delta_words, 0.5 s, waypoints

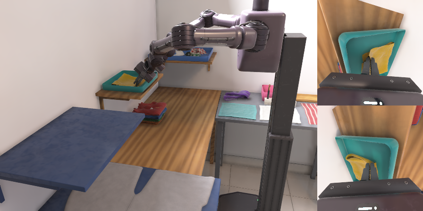R -95 466 1583, -69 73 0, 71 67 -22, 2. L -139 466 1448, -56 73 39, -71 -67 22, 2. Base. Camera 1624, -1 39 92, 100 3 0

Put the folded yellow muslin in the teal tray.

R right 1 up 3 tipaway 0 open 14 L up 2 open 14 B500500500
